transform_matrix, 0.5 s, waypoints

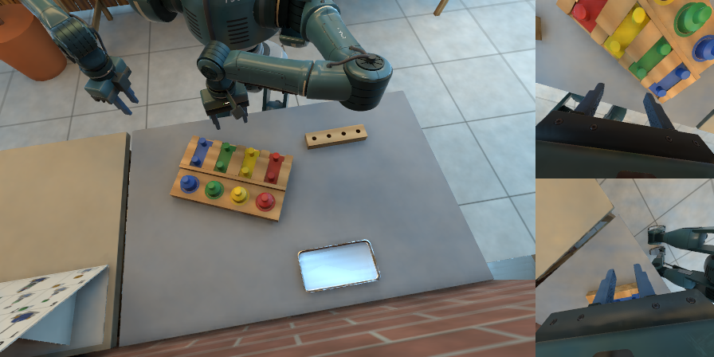R 361 -201 172, 0 0 -100, -100 -3 0, 32. L 320 88 143, 0 -1 -100, 54 -84 0, 69. Base. Camera 694 323 728, -36 -13 -92, -28 96 -3
right matrix: 0.031 -0.999 -0.004 0.361 -1.000 -0.031 0.000 -0.201 0.000 0.004 -1.000 0.172; gripper: 0.032
left matrix: 0.845 0.535 -0.001 0.320 0.535 -0.845 -0.006 0.088 -0.004 0.004 -1.000 0.143; gripper: 0.069
base: 0.000 0.000 0.000

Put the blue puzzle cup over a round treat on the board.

right matrix: 0.032 -0.999 -0.004 0.361 -1.000 -0.032 -0.001 -0.201 0.001 0.004 -1.000 0.172
left matrix: 0.844 0.536 -0.009 0.257 0.536 -0.844 -0.003 0.118 -0.009 -0.002 -1.000 0.152
